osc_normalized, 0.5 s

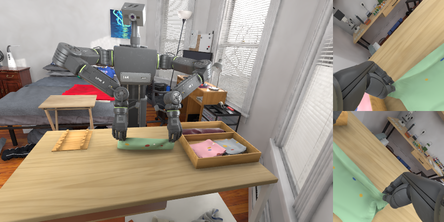R 529 -91 77, -17 -3 -98, 98 -4 -17, 0, tips 14 36 103, 19 45 106, 3 40 105, -10 38 102, -23 40 92. L 555 136 69, -20 5 -98, -98 4 20, 0, tips 13 -32 104, 18 -43 106, 3 -43 106, -11 -38 102, -23 -40 92. Base. Camera 1226 -97 499, -89 26 -37, 25 96 8

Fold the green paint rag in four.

[-0.258, 0.014, 0.163, -0.004, -0.111, -0.104, 1.00, 0.000, 0.000, 0.000, 0.000, 0.000, 0.000, 0.000, 0.000, 0.000, 0.000, 0.000, 0.000, 0.000, 0.000, 0.000, -0.171, -0.001, 0.139, -0.010, -0.097, -0.109, 1.00, 0.000, 0.000, 0.000, 0.000, 0.000, 0.000, 0.000, 0.000, 0.000, 0.000, 0.000, 0.000, 0.000, 0.000, 0.000, 0.000, 0.000, 0.000]
